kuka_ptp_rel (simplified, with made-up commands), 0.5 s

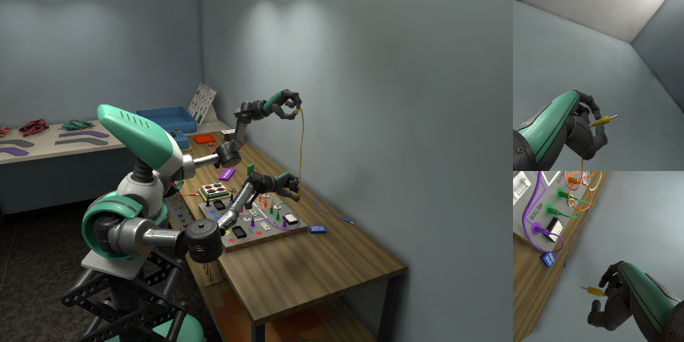R joints 110 16 -87 94 39 -44 -13, 640 142 1016, 91 0 -42, 0 100 1, 15, tips 17 25 106, 17 66 108, 7 44 74, -10 40 66, -22 39 60. L joints 103 39 -41 103 33 -47 52, 621 94 1356, 84 -46 -30, -35 -1 -94, 1, tips 19 -34 106, 21 -55 109, 7 -45 63, -10 -43 55, -22 -42 51. Torso joints 148. Base. Camera 593 -1097 1667, -9 91 -41, 100 10 0

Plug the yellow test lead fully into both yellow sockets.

R: PTP_REL {A1 0.01, A2 -0.31, A3 -0.02, A4 -1.06, A5 0.48, A6 0.59, A7 -0.67}
R: GRIP(13.1)
R: SET_thumb({thumb_x 0.9, thumb_y 2.0, thumb_z 0.1})
R: SET_index({index_x 0.3, index_y 1.2, index_z 0.2})
R: SET_middle({middle_x -1.0, middle_y 0.5, middle_z 0.4})
L: GRIP(0.0)
